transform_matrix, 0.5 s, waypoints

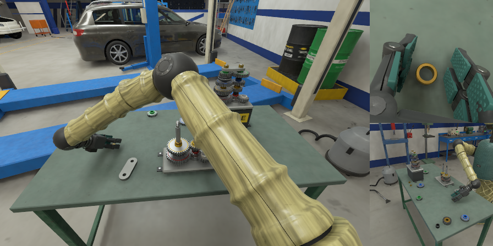R 811 214 33, 60 -43 -68, -58 -81 0, 49. Base. Head -11 35. Camera 136 -17 583, 80 -16 -58, -20 -98 0
matrix: 0.548 -0.584 0.598 0.811 -0.394 -0.812 -0.432 0.214 0.738 0.001 -0.675 0.033; gripper: 0.049
base: 0.000 0.000 0.000
head: -0.198 0.615

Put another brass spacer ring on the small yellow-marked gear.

matrix: 0.549 -0.583 0.599 0.811 -0.394 -0.812 -0.430 0.214 0.737 0.000 -0.676 0.033; gripper: 0.021
